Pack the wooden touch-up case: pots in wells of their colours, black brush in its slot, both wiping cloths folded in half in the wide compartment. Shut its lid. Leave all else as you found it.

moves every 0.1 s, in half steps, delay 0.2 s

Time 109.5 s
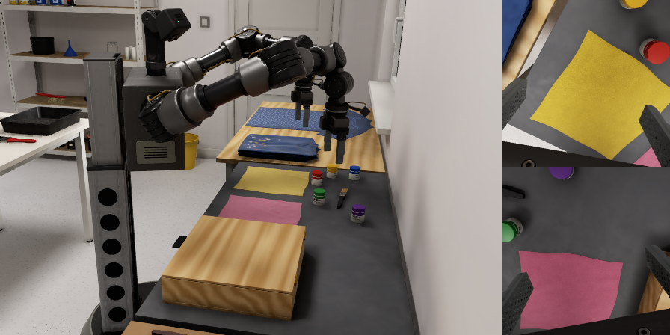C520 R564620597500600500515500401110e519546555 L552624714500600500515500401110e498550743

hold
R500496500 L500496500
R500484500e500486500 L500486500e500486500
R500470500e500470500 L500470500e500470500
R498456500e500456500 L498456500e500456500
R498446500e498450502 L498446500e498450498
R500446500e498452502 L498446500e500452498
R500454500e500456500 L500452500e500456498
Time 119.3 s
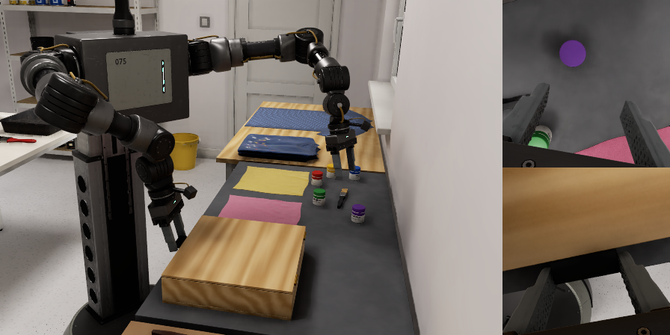C520 R455661531525597495481500402060e405559494 L577637608519597483435500424070e550545674

R498490500502502498500
R498480500
R498474500
R498470500500500496500
R502454500500500494500
R506432500499500492500
R514412497499500490500e486428499
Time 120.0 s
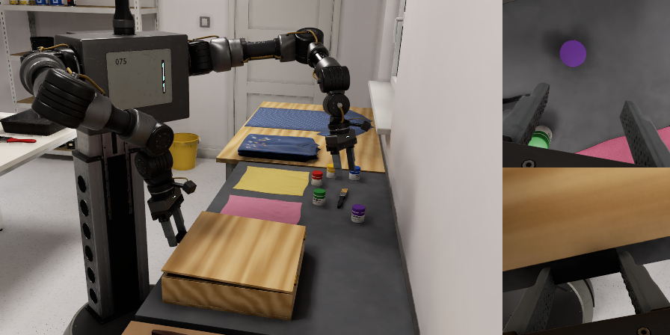C520 R455656531527596495480500402060e404556493 L577637608519597483435500424070e550545674

R520400494497500488500
R530394494497500486500
R537396491497500484500
R545400490499500484500
R551402488497500482500e485440509
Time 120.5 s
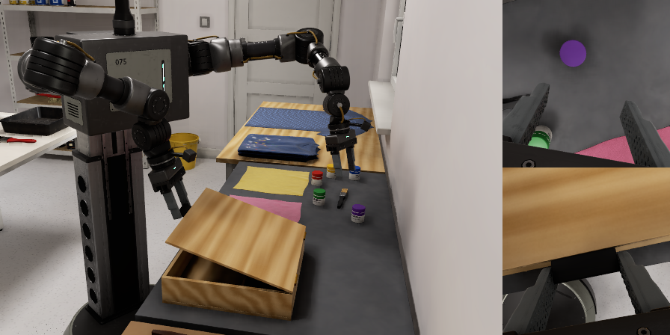C520 R459635530534594493480500402060e401540494 L577637608519597483435500424070e550546674

R559408485496500480500e487446511
R565412485496500480500
R573416482496500480500
R577420482494498480500
R583426481494500478500
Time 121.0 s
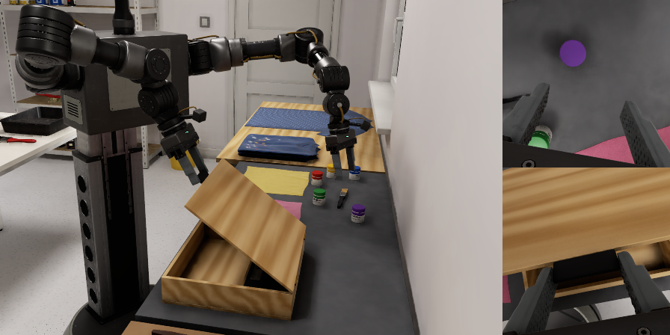C520 R472610527547588491480501402060e397525496 L577637608520597483435500424070e550545674

R587432481496500476500e513486513
R593438479496498474500
R595444479494500474500
R599452478496500474500
R601460478496500474500e533516511
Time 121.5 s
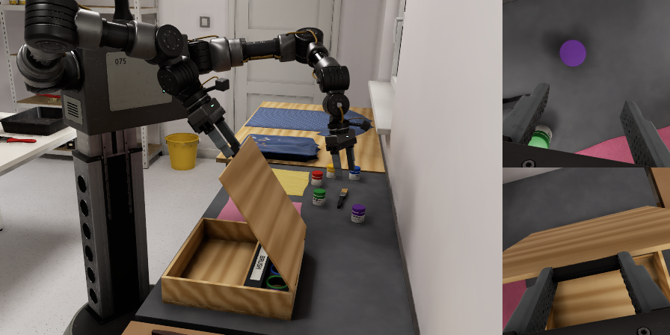C520 R493592523562578488480500402060e400520500 L577637608520597483435500424070e550545674

R602468476496500472500e537520513
R604474476496500472500e541530513
R606484476494500472500
R608490475496500470500
R600500476496500470500
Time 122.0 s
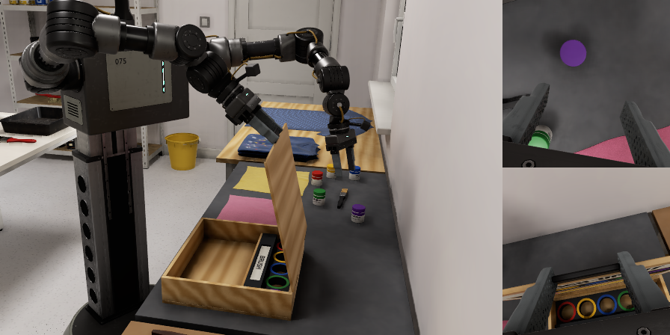C520 R519581518577561485480500402060e410524503 L577637608520597483435500424070e550545674

R593506479494502472500e548554520
R575510482494500478500
R555512486497500484500
R541512489499500488500
R533512491499500488500
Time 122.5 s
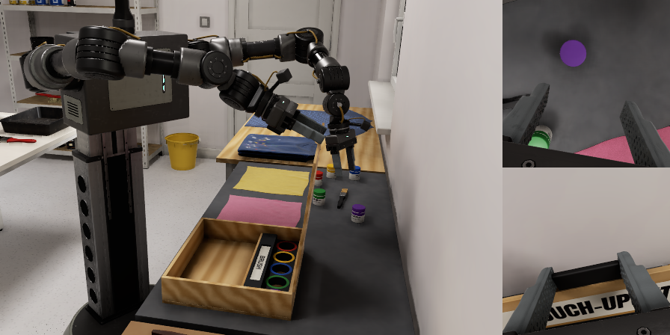C520 R544580513589541482480500402060e422537508 L577637608520597483435500424070e550545674

R527512492499500490500
R523512492499500492500
R514510495
hold
hold
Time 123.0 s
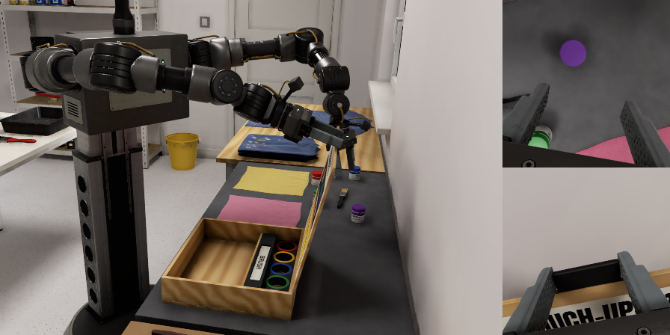C520 R553581511593532481480500402060e427544511 L577637608520597483435500424070e550545674

hold
R498506498502500500520
hold
hold
hold
hold
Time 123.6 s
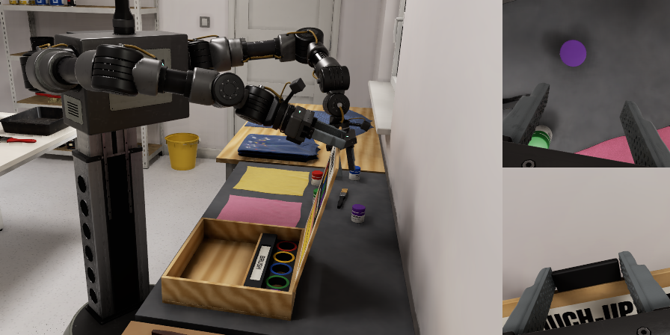C520 R553582511593531481480500402069e427545512 L577637608519597483435500424070e550545674

hold
hold
R498500500
R484496501
R464490505e472478478
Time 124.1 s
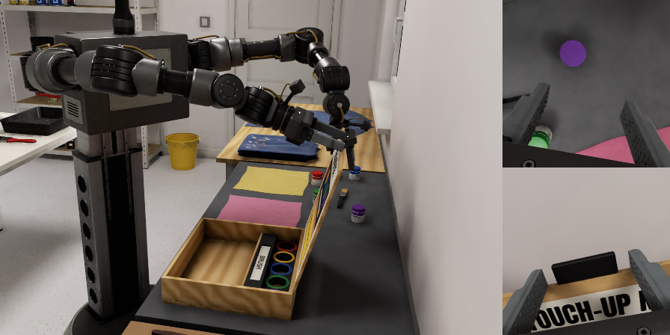C520 R553582511593531481480501402080e427546511 L577637608519597483435500424070e550545674

R437490509500498504500e451466464
R408496509499494510500e434464451
R392510506499488518500e422462448
R388530501498484524500e418466452
R385542497498480530500e420470458
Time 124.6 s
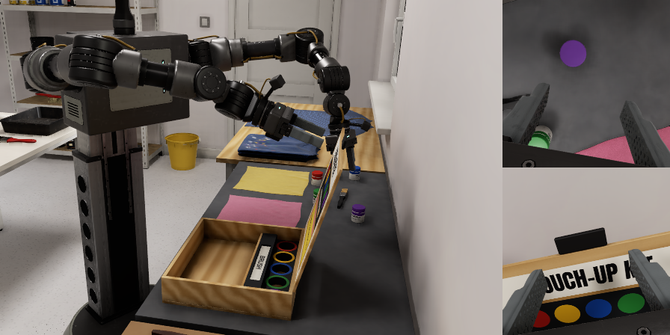C520 R538581513592535484483499402080e418540504 L577637608519597483435500424070e550545674

R387546495499480532500e423474464
R385548495499478532500e425474470
R385548495499478532500
R385546493499480532500
R383548493499480532500
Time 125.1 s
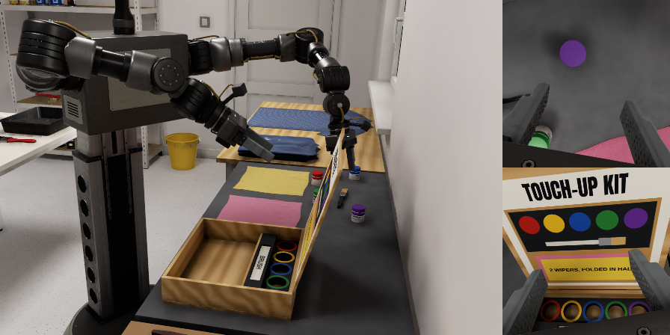C520 R509591512582557498500495400080e398532494 L577637608519597483435500424070e550545674

R383548495499480532500e437482487
R381548495499478534500e441480491
R387544495499480532500e447482494
R389542493501480532500e449488494
R407536493500484526500e462490497
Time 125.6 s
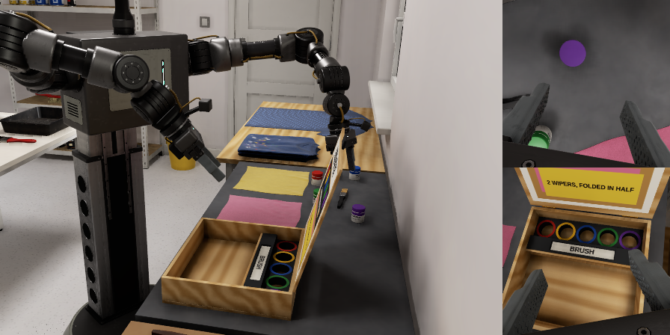C520 R480603510563577509519496402080e381528489 L577637608519597483435500424070e550545674

R431526495500488520500
R454518498499492514500
R470512498499494510500
R482508499500496506500
hold
